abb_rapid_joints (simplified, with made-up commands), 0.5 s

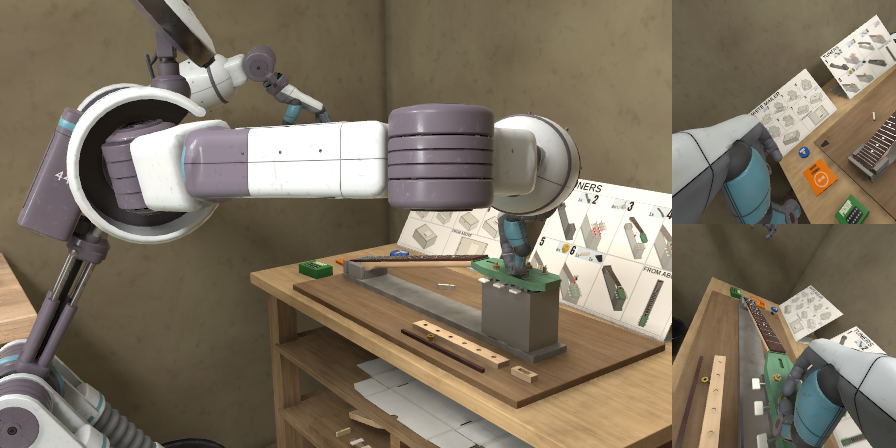R joints 128 59 -107 103 116 -44 -36, 723 -207 171, 2 6 -100, 38 92 7, 0, tips 25 44 133, 27 71 136, 9 55 93. L joints 115 97 -67 121 85 -73 26, 562 517 352, 1 0 -100, -100 0 0, 42, tips 22 -16 147, 21 -101 148, 9 -55 93. Torso joints 425. Base. Camera -19 -1274 566, 33 92 -23, 94 -35 -4
T_ROB_R: MoveAbsJ [127.7,59.0,-107.3,102.7,115.9,-44.3,-36.3], v10, fine, tool0;
T_ROB_R: g_MoveTo 0.0;
T_ROB_R: Set_thumb [24.6,43.5,133.5];
T_ROB_R: Set_index [27.0,71.5,136.0];
T_ROB_R: Set_middle [8.9,54.8,92.6];
T_ROB_L: MoveAbsJ [114.8,97.1,-66.9,121.2,84.8,-72.7,26.1], v10, fine, tool0;
T_ROB_L: g_MoveTo 41.6;
T_ROB_L: Set_thumb [21.8,-15.6,146.8];
T_ROB_L: Set_index [21.5,-100.6,148.4];
T_ROB_L: Set_middle [8.9,-54.6,92.8];
Set_torso [424.9];
Set_base [0.0,0.0,0.0];

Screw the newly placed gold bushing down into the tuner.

T_ROB_R: MoveAbsJ [134.9,60.6,-116.3,111.4,87.8,-35.8,8.6], v80, fine, tool0;
T_ROB_R: g_MoveTo 0.5;
T_ROB_R: Set_thumb [24.6,50.5,129.9];
T_ROB_R: Set_index [28.0,64.5,132.5];
T_ROB_R: Set_middle [8.9,54.0,84.7];
T_ROB_L: MoveAbsJ [114.7,97.1,-67.0,121.2,84.8,-72.6,26.1], v10, fine, tool0;
T_ROB_L: Set_thumb [20.9,-16.4,146.6];
T_ROB_L: Set_index [21.4,-100.5,148.4];
T_ROB_L: Set_middle [8.9,-54.6,92.3];
